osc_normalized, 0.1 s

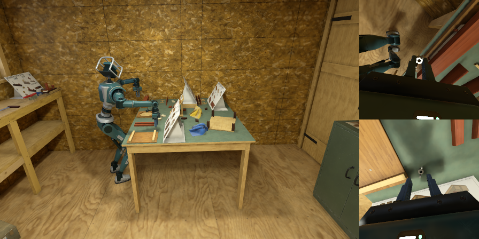R 277 -626 67, -1 0 -100, 58 81 -1, 38. L 397 218 132, -1 0 -100, 100 -9 -1, 16. Base. Camera -397 -2262 839, 46 80 -38, 86 -50 -2

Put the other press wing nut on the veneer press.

[0.003, 0.006, -0.029, 0.000, 0.000, 0.007, 0.31, 0.000, 0.000, 0.000, 0.000, 0.000, 0.000, 1.00, 0.000, 0.000, 0.000]
